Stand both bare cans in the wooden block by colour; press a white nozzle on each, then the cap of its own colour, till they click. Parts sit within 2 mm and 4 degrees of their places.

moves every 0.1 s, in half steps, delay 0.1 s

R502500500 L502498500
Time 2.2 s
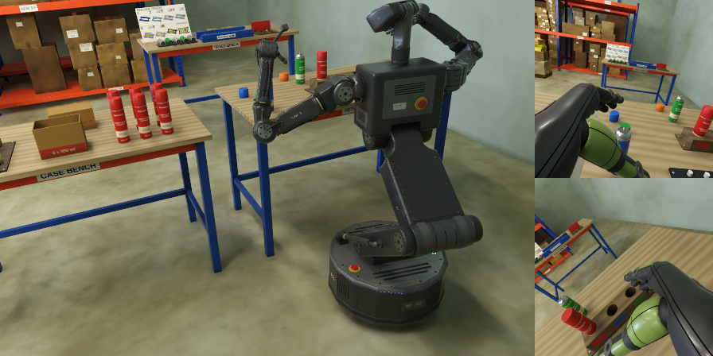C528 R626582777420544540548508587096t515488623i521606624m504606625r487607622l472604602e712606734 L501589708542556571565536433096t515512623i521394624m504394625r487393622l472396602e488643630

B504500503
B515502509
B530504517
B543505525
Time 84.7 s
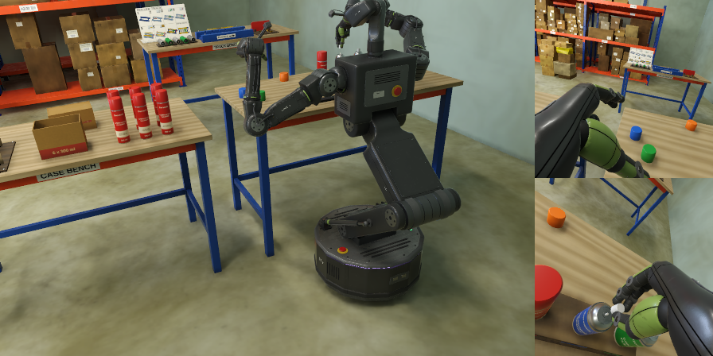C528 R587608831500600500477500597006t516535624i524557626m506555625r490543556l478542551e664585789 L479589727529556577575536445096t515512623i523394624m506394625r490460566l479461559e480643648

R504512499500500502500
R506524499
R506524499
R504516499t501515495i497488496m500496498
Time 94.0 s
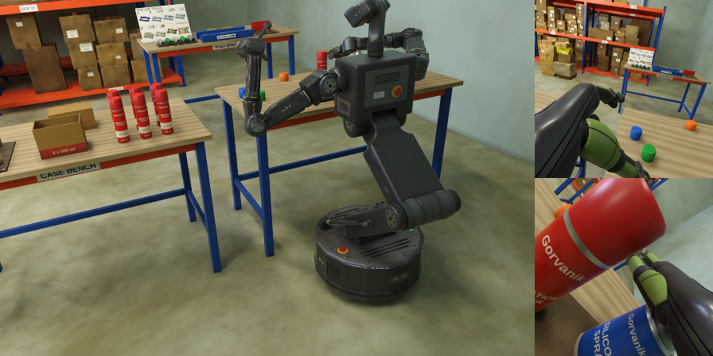C528 R581637841508587548450461578030t555604574i527644597m505654602r483645597l460623585e667599793 L479589726529556577575536445096t515512623i523394624m506394625r490460566l479461559e480643648

R505530505
R503512506
R501488504
R501462504
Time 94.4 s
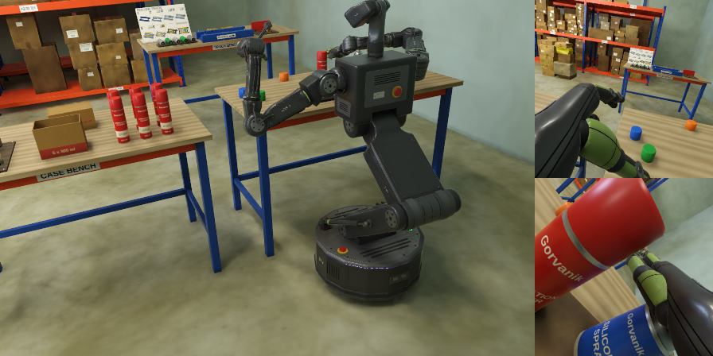C528 R581636841508588547450463578030t555604574i527644597m505654602r483645597l460623585e667598792 L479589727529556577575536445096t515512623i523394624m506394625r490460566l479461559e480643648

R504430497499500504500e505464491
R507412491488500504500
R512420486479500506500
R515438483470500505500
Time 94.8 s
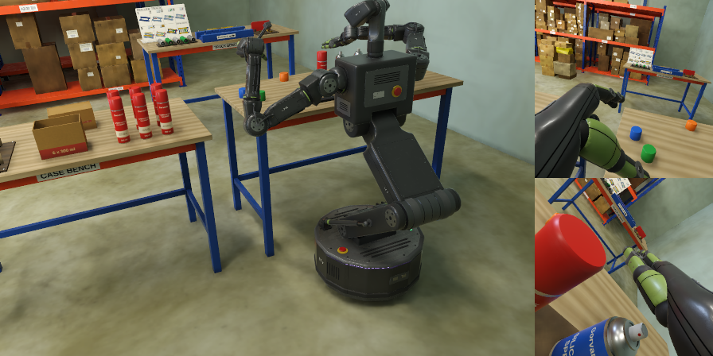C528 R581621839506591540451468581030t555604574i527644597m505654602r483645597l460623585e668591790 L479589727529556577575536445096t515512623i523394624m506394625r490460566l479461559e480643648

R520444485466500506500
R517446483466500506500
R517448483466500506500
R515448481466500506500
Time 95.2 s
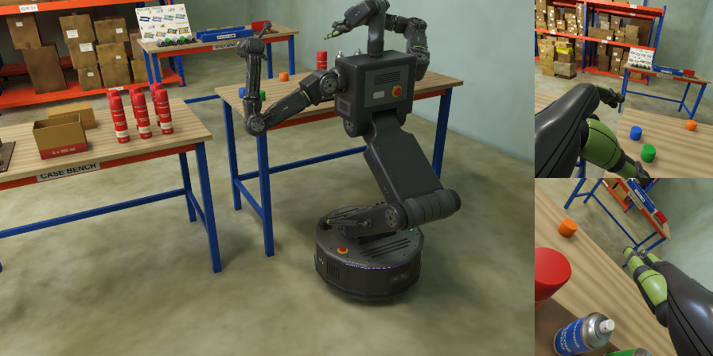C528 R585609835502599516452487587030t555604574i527644597m505654602r483645597l460623585e668586789 L479589727529556577575536445096t515512623i523394624m506394625r490460566l479461559e480643648

R513458484472500505500
R512468488480500503500
R509482494488500502500
hold
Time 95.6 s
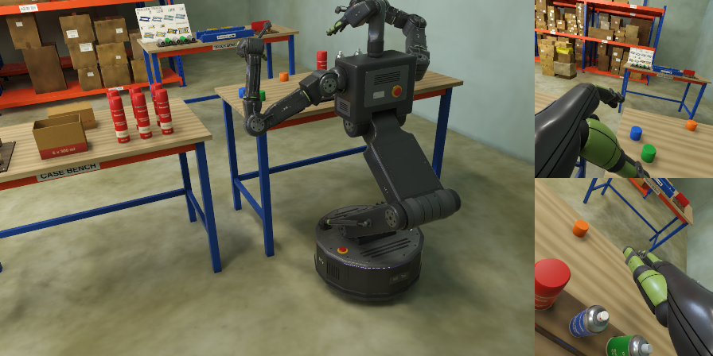C528 R587603831499600500452500588030t555604574i527644597m505654602r483645597l460623585e667583788 L479589727529556577575536445096t515512623i523394624m506394625r490460566l479461559e480643648

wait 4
R502500502
hold
hold
hold
Rt503498501i500498503m500499501
Rt519481512i499490511m500493507r500492508l500499501
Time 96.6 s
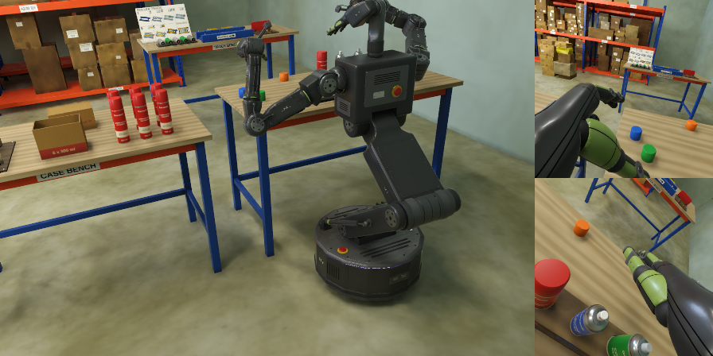C528 R587603831500600500452500588030t555604574i527644597m505654602r483645597l460623585e667584788 L479589727529556577575536445096t515512623i523394624m506394625r490460566l479461559e480643648

Rt522452530i498477520m501481515r502452524l502479515
Rt500424544i498469523m501466520r505409505l511437514
Rt457409540i499477515m501464516r507409466l518421485
R504498501t441427521i499483508m501472508r506445447l514441462
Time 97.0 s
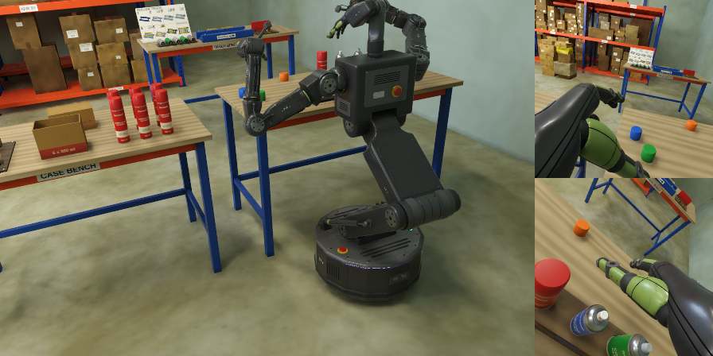C528 R587603831500600500452500588061t572547611i525618619m506627620r486573616l467580604e667584788 L479589727529556577575536445096t515512623i523394624m506394625r490460566l479461559e480643648

Rt457456504l511477461
Rt482481497i499496502l505498482
Rt491493498r500500496l502500494
R502500500l501500497
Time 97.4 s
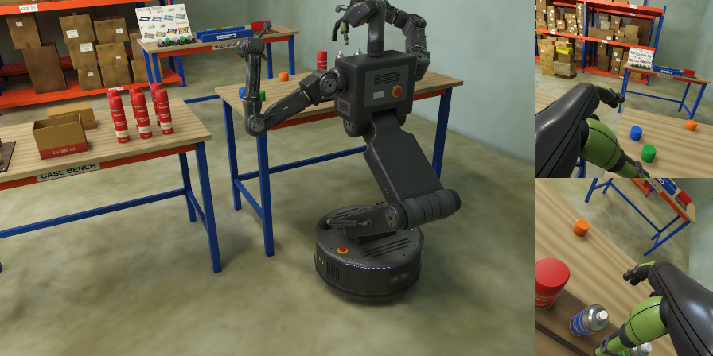C528 R587603832500600500452500588096t521489624i524607624m506607625r490540567l479539562e667584788 L479589727529556577575536445096t515512623i523394624m506394625r490460566l479461559e480643648

Rr500500499l500500498
R489494496t499505501i500491501m500494500
R467484487497502505500e475482498
R440482478496504511500t500505501i500493501m500494500
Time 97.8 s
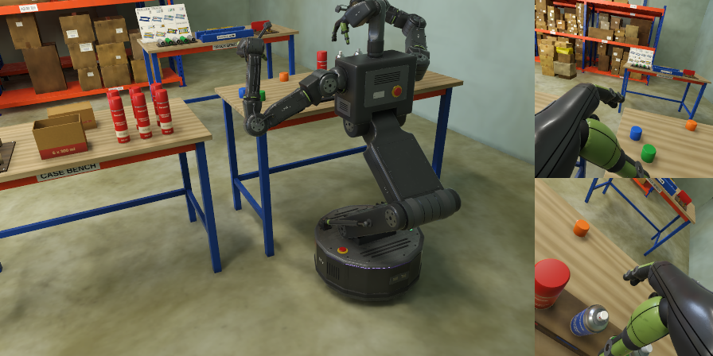C528 R585602831499600499453500588096t515490624i523601625m506603625r490540566l479539560e664582788 L479589727529556577575536445096t515512623i523394624m506394625r490460566l479461559e480643648

R420488471494504515500t500506500i500498500m500494500
R407500467493504517500t500508502i500497501m500496501r500500499
R407508465493506517500t500503500i500499500m500497500r500499500
R407518465493506519500m500499500r500499500e446504503
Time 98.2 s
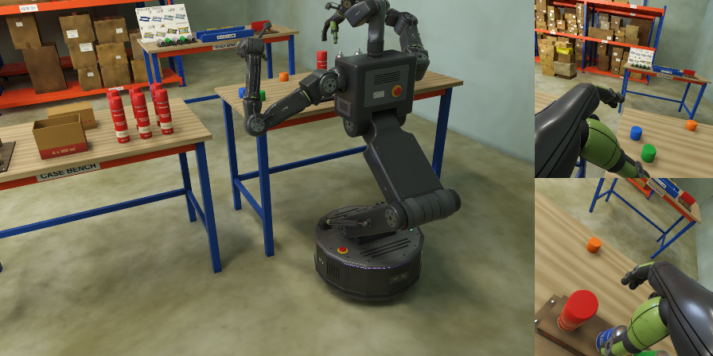C528 R566601824488599495456499590084t515498625i523596626m506597625r490540566l479539559e652581789 L479589727529556577575536445096t515512623i523394624m506394625r490460566l479461559e480643648

R409522466493506519500r500500501e447506501
R411526466493506519500e448514503
R411532466491506522500e446520503
R411534466491506522500e447522501
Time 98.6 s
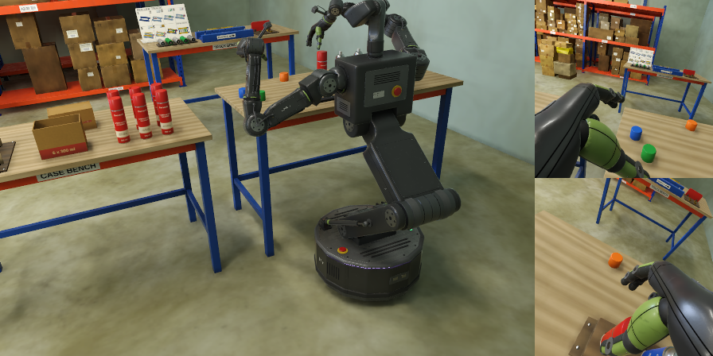C528 R545606817474596491460498592084t515497624i523596625m506596625r490540566l479539559e640584790 L479589727529556577575536445096t515512623i523394624m506394625r490460566l479461559e480643648

R413538466491506522500e447524499
R415538465491506522500
R417544465491506522500
R419546465493506521500
